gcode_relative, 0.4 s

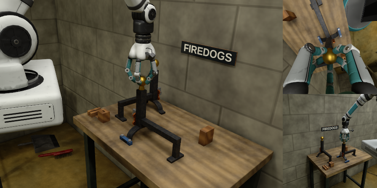R 490 234 257, 0 0 -100, -54 84 0, 35, tips 0 -26 144, 24 -8 144, 14 20 144, -15 21 144, -25 -8 145. Base. Camera 141 -630 582, 35 86 -38, 93 -36 3

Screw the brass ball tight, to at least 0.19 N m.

G91 G1 X0.2 Y0.3 Z0.0 A-0.3 B-0.3 C-44.4 S19.8
